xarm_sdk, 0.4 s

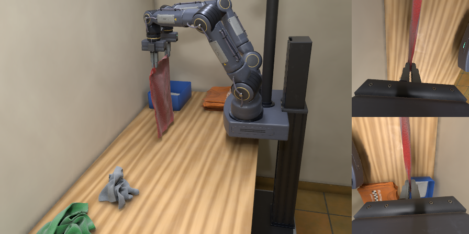R 509 -111 406, 4 0 -100, 100 0 4, 5. L 510 111 407, 5 0 -100, -100 0 -5, 4. Base. Camera 6 1540 809, 25 -87 -41, -97 -25 -5
right.set_servo_cartesian([508.8, -110.6, 405.9, 177.5, 0.0, 89.9])
right.set_gripper_position(35)
left.set_servo_cartesian([509.6, 110.8, 406.8, -177.2, -0.2, -90.1])
left.set_gripper_position(33)
base.move(0.0, 0.0, 0.0)

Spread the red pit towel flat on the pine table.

right.set_servo_cartesian([570.9, -112.9, 415.0, 168.6, -0.2, 89.0])
right.set_gripper_position(32)
left.set_servo_cartesian([575.7, 108.4, 415.8, -168.4, 0.0, -91.0])
left.set_gripper_position(46)
